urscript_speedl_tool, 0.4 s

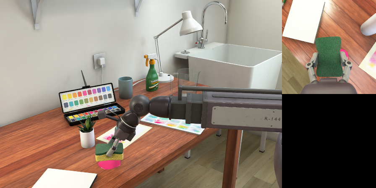R -119 546 888, -57 82 -5, -8 0 100, 52. Camera 613, -1 36 93, 100 2 0

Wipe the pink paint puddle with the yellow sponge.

speedl(in_tool([-0.054, 0.000, 0.077, 0.00, 0.00, 0.00]), a=5)
rq_move(70)
